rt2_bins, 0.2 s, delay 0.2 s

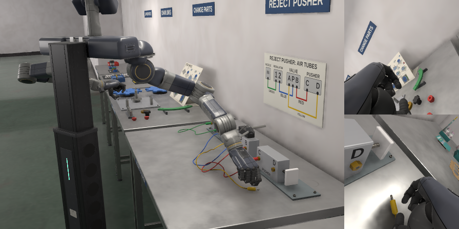R 109 -694 24, 0 0 -100, -32 -95 0, 11, tips 17 29 106, 17 65 108, 6 44 74, -10 41 66, -21 39 59. L 450 320 193, 61 0 -79, -75 31 -58, 11, tips 17 -29 106, 17 -65 107, 6 -43 74, -10 -40 66, -22 -39 60. Base. Camera -1034 -1298 631, 74 62 -25, 63 -77 -4

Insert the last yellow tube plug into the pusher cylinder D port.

0 129 128 128 128 128 82 226 128 128 128 128 128 128 128 128 128 128 128 128 128 128 128 128 128 128 128 128 128 226 128 128 128 128 128 128 128 128 128 128 128 128 128 128 128 128 128 128
